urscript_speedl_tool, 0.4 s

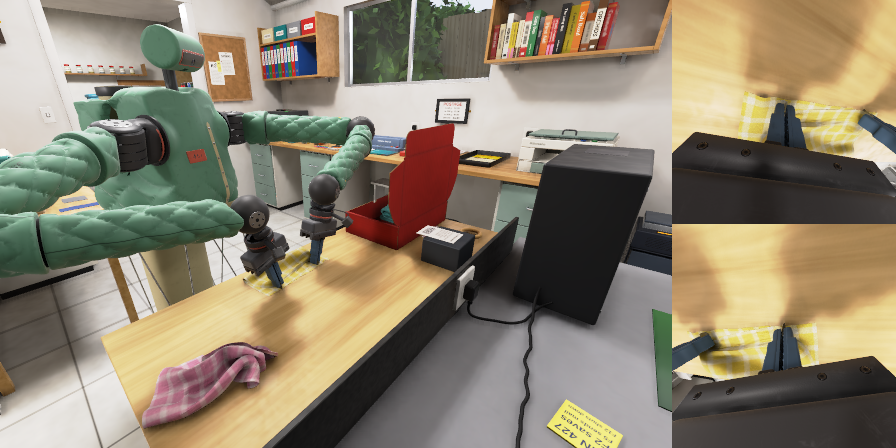R -163 446 677, 18 97 17, -58 24 -78, 2. L -73 450 797, -16 97 -18, -58 -24 -78, 2. Base. Camera 468, -1 39 92, 100 2 0

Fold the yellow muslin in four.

speedl(in_tool([0.002, 0.000, 0.002, 0.00, 0.00, 0.00]), a=5) # right
rq_move(248) # right
speedl(in_tool([0.001, 0.000, 0.001, 0.00, 0.00, 0.00]), a=5) # left
rq_move(246) # left
set_base([0.000, 0.000, 0.000])
